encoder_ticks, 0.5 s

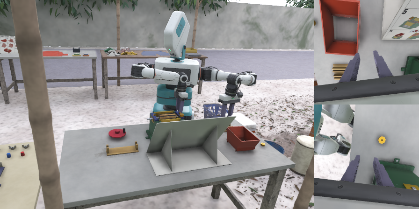R joints 102 5 -95 114 -81 82 -5, 285 38 98, 0 -1 -100, 92 38 0, 40. L joints 99 58 -88 97 97 -99 -111, 470 318 158, 0 -1 -100, 50 -87 1, 41. Torso joints 290. Base. Camera 1764 -42 748, -93 -5 -37, -7 100 5
3205,2108,967,3342,1130,2984,1989,40,3178,2705,1050,3146,3148,919,790,41,290,0,0,2048

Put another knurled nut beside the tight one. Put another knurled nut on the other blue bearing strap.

3156,1967,949,3146,1095,2980,1729,40,3149,2813,1035,3031,3098,941,999,41,293,0,0,2048
